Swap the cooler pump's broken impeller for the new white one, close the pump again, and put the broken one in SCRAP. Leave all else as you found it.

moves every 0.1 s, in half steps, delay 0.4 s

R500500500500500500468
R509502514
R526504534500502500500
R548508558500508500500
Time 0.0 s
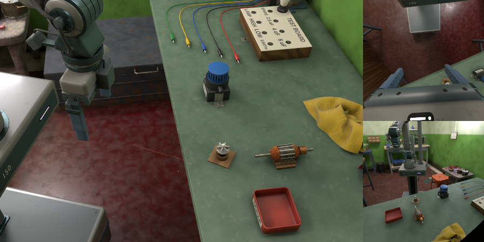C546 R463643389500600500523500597110e386551416

R564512579500516500500
R573514593500526500500
R578512597500534500500
R578512597501540498500
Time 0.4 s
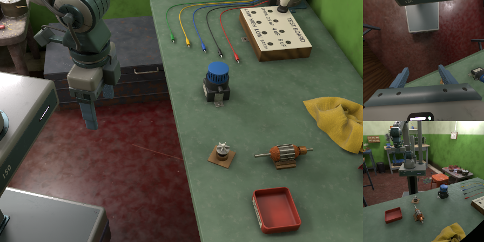C546 R467644393500600500524500597078e388551416

R578514597501540498500
R578514597501540498500
R578514597500542500500
R576514595500542500500
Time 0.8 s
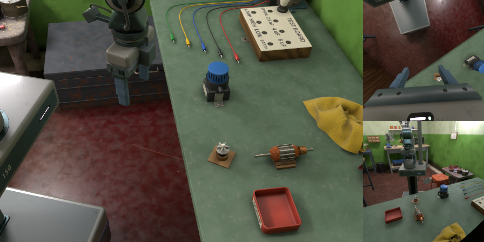C546 R483647413500600499544501590078e400553416

R576514595501540498500
R578516594501540498500
R578518594501542498500
R576526592501542498500
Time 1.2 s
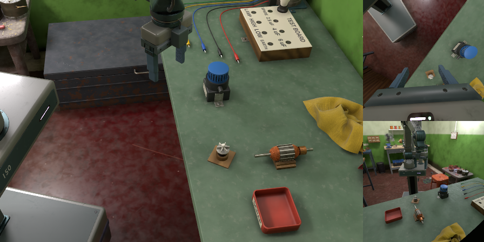C546 R499650433500600499569501573078e416558420

R574536591500540500500
R568554583500534500500
R559572572501526498500
R540574548501518498500
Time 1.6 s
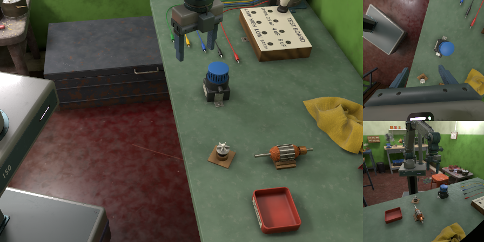C546 R516653454500600500587500549078e433568429

R522564524
R509540508
R502516501501500498500
hold
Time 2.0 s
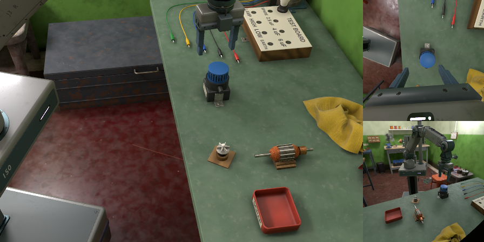C546 R530666471500600500596501528078e448584440

hold
R500502497
R502518491
R503534484
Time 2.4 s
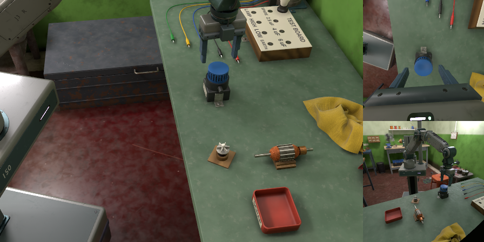C546 R531673473500600500597500526078e452590443

R503550487
R502552494
R500536500
R500516500
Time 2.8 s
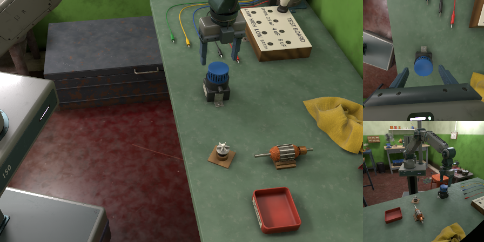C546 R532676471500600500597500526078e452590443

hold
hold
R500500500500500500467
hold
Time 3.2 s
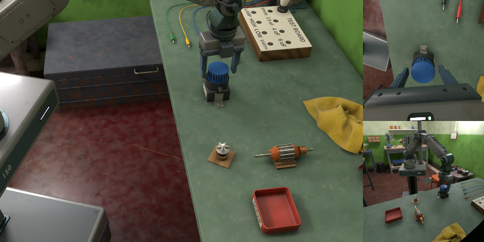C546 R532685470500600500597500526078e455593443

hold
hold
hold
hold
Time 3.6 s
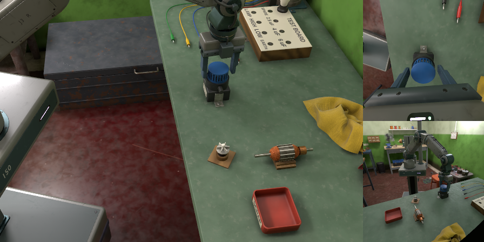C546 R532685470500600500597500526059e455593443

R501486498
R501474498
R498464499
R498472499
R500482500
hold
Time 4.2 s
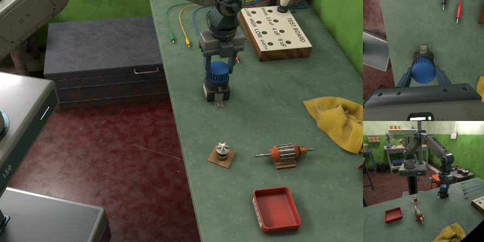C546 R532683470500600500597500526057e455593443

hold
hold
R490490518
R477480538
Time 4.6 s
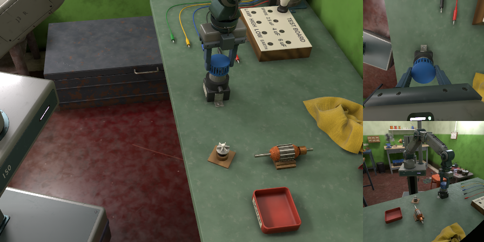C546 R532678470500600500597500526057e453591443

R461482569
R450496591
R447514597
R450532589
R465568562
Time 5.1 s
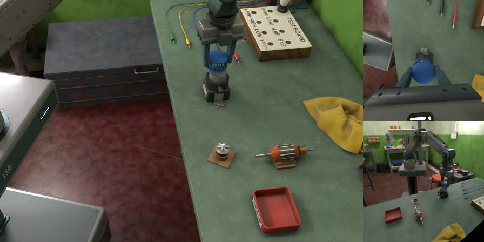C546 R530676474500600500597500526057e452589444

R481598537
R493600515
R497580503
R498550499
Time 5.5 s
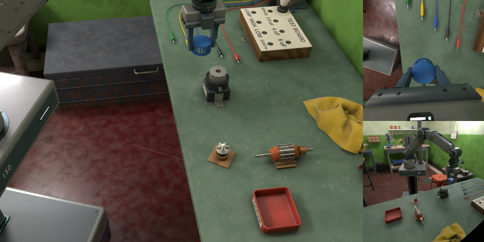C546 R519678493500600500597500526057e447589454

R500528500
R500510500
hold
hold
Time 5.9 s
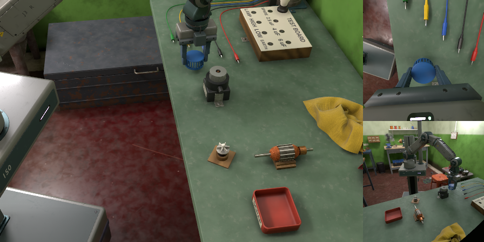C546 R517698498500600500597500526057e450597459

R498500499500500500521
hold
R500500500
hold
R500484500500504500500
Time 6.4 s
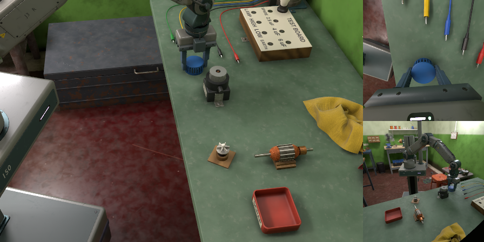C546 R517701498500600500597500526057e451598459

R500456500500512500500
R501428498500534500500
R502414494500566500500
R510414482499586502490
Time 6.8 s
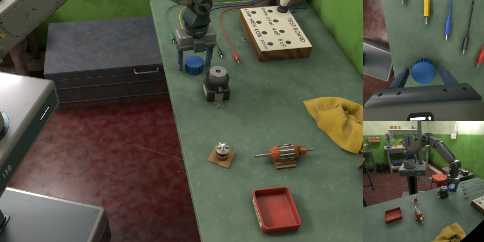C546 R517701498500600500597500526078e451598459

R519422466499592502500e485474490
R529446448499594502500
R538470432500596500500
R540492423500594500500
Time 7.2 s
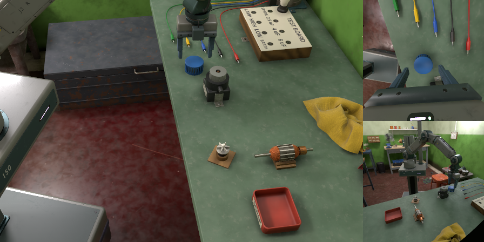C546 R517688498500600500600500500078e447592459

R544502419500594500500
R541510425499578502500e518520497
R533520441499548502500e516524506
R520520465500522500500e510520506
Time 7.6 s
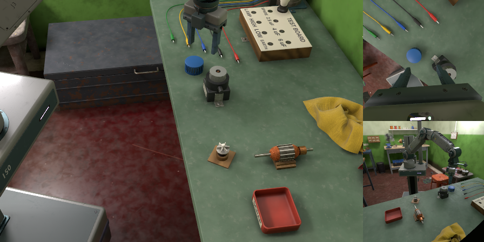C546 R523676488500600500577500436068e445589457

R509512484
hold
hold
hold
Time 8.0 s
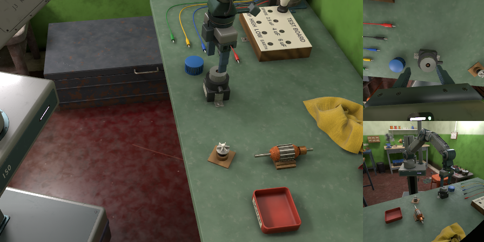C546 R531678472500600500532500405068e449592456

hold
R498524499
R498544499
R498540499e504518517
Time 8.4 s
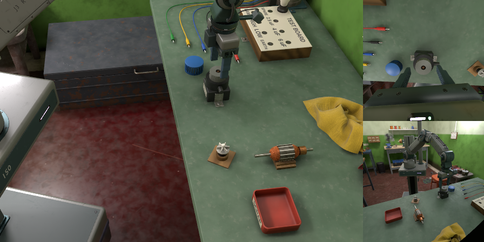C546 R532679470500600500529500404068e449593456

R500516500e497510519
hold
hold
hold
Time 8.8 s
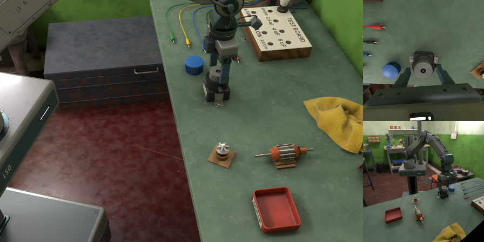C546 R532685470500600500529500404068e450595456

R500500500500500500467
hold
hold
hold
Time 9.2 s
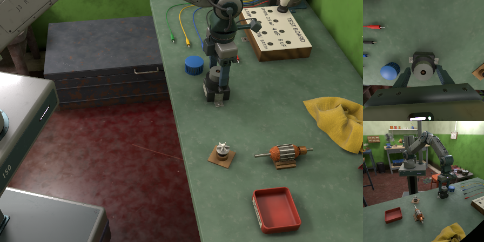C546 R532686470500600500529500404068e450596459

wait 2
R500500500500482500500
R500498500500462500500
R500498500500440500500
R500498500501422498500
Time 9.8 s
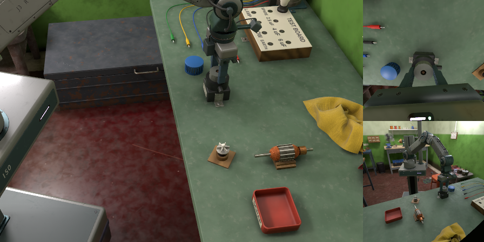C546 R532686470500600500529500404046e450596459

R500498500501404498500
R500498500501392498500
R500498500501388498500
R500498500501388498500
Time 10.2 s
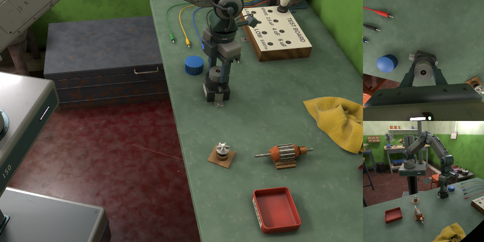C546 R532686470500600500558500419046e451596457

R500496500503388497500
R500496500503388497500
R500496500503388497500
R500496500503386497500
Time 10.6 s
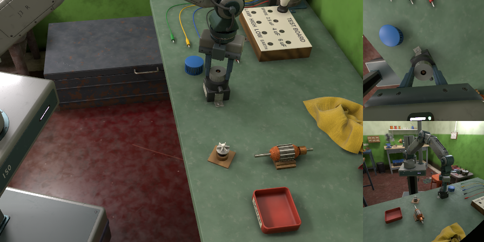C546 R532686470499600499599501483046e452595452

R500496500504386498500
R499496502504388498500
R497496500504388498500
R497496500504386498500
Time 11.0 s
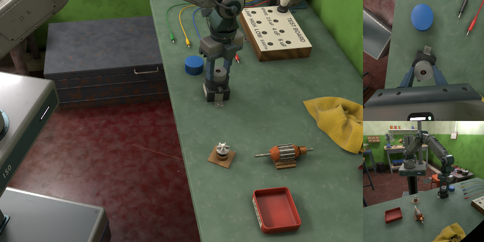C546 R532686470500600499579501561046e454594447

R498496499503386500500
R498496499503388500500
R498494499503388500500
R498494499503388500500
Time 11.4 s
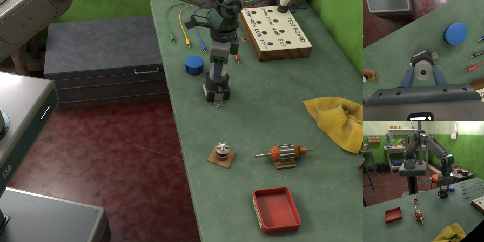C546 R532686470500600499508501600046e456594441

R498494499503388500500
R498494499502386501500
R498494499502386501500
R498494499502388501500
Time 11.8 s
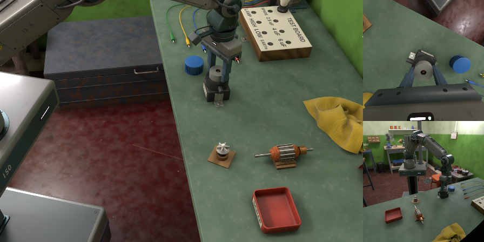C546 R532686470501600499431501573046e458594436

R498494499502388501500
R500494497500386500500
R500494497500386500500
R500494497500388500500
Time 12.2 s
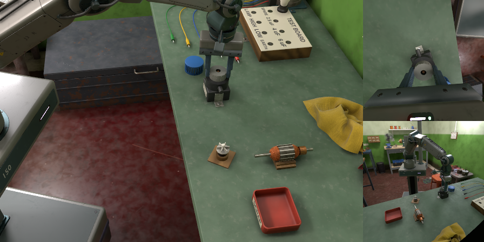C546 R532686470501600500400501498046e460596430

R501492498500388500500e511518472
R501492498500388500500
R501492498501398498500
R501492498501410498500
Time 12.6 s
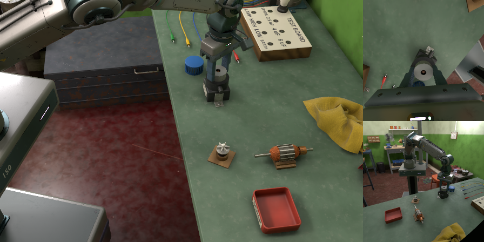C546 R532686471500600500434500425046e462598425

R501492498501426498500
R501492498501442498500
R501488498501466498500
R500490500
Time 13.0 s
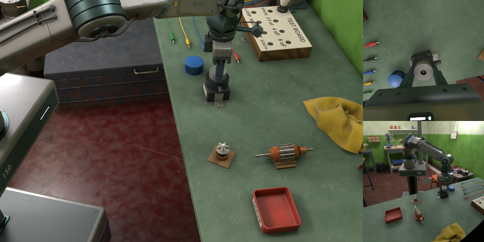C546 R532686470500600500506500400046e464602419

R499496502
hold
hold
hold
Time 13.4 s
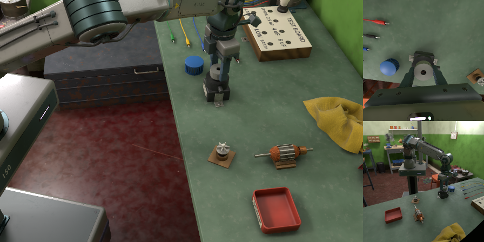C546 R532684470500600500540500409046e465603417

R497476492
R494456476500504500500
R484460439500516500500
R473482403499530502500
R468504385499540502500
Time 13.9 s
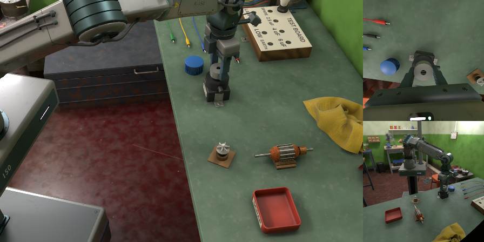C546 R532684470500600500540500408046e465603417

R468524390502544501500
R479562421502546501500
R490596454500544500500
R496602480499530502500
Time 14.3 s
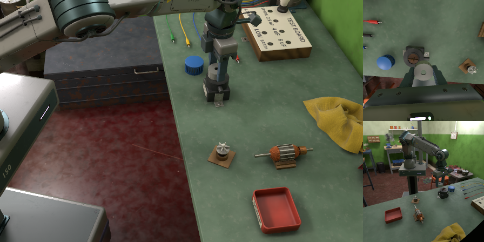C546 R529677458501600500529500404046e460595409

R497584495500516500500e524538500
R498554499498508499500e517528499
R500530500e510516501
R500512500500500500500e504506501
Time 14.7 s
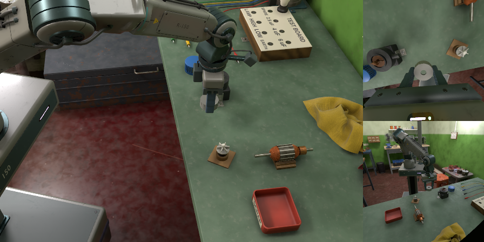C546 R524689441500600500497500400046e456592399

hold
hold
hold
hold
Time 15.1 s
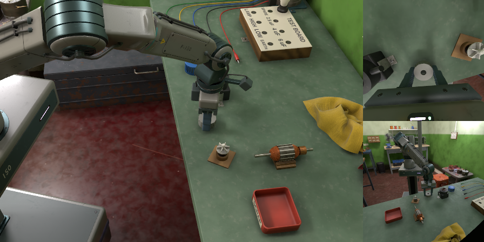C546 R523703440500600500489500401046e460598399

R500498500500500500522
hold
R500500500
hold
R500496500
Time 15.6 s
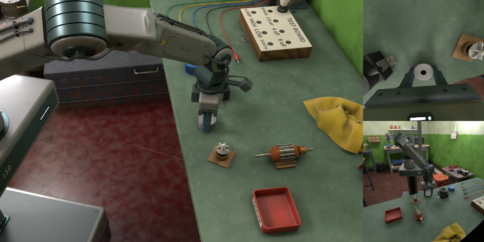C546 R523703440500600500489500401046e460598399

R500472500
R500442500
R502410507500506500500
R504392522500514500478
